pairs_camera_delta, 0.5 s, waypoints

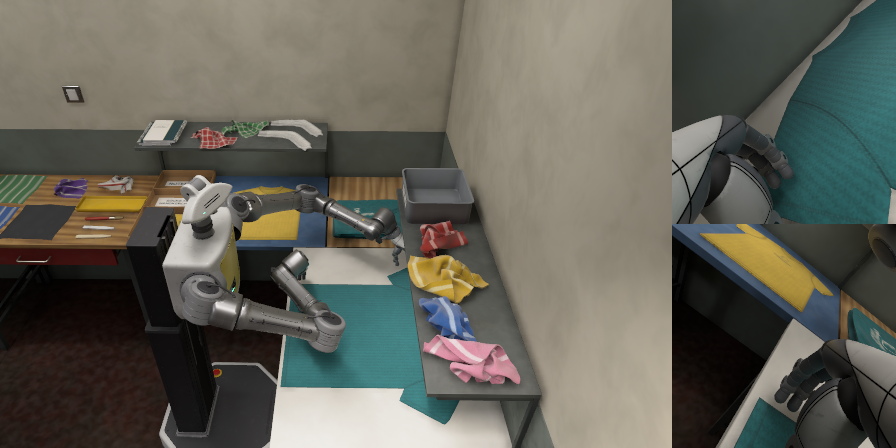R -158 236 2069, 0 80 60, 1 -60 80, 46, tips 13 20 134, 25 82 135, 6 82 135, -11 82 131. L 288 173 2160, -1 80 61, -95 -19 24, 46, tips 13 -20 134, 25 -82 135, 6 -81 135, -11 -82 131. Base. Camera 1485, 0 -80 -61

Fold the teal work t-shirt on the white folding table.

R: position x=-1 y=+5 z=+6 rotation rx=+0.2 ry=+0.1 rz=-0.1 grip=-1 thumb thumb_x=+0 thumb_y=+0 thumb_z=+0 index index_x=+0 index_y=+0 index_z=+0 middle middle_x=+0 middle_y=+0 middle_z=+0 ring ring_x=+0 ring_y=+0 ring_z=+0 | L: position x=+27 y=+6 z=+0 rotation rx=-0.1 ry=-1.7 rz=-1.9 grip=-1 thumb thumb_x=+0 thumb_y=-1 thumb_z=+0 index index_x=+0 index_y=+0 index_z=+0 middle middle_x=+0 middle_y=+0 middle_z=+0 ring ring_x=+0 ring_y=+0 ring_z=+0 | base forward=+0 left=+0 turn_left=+0.0
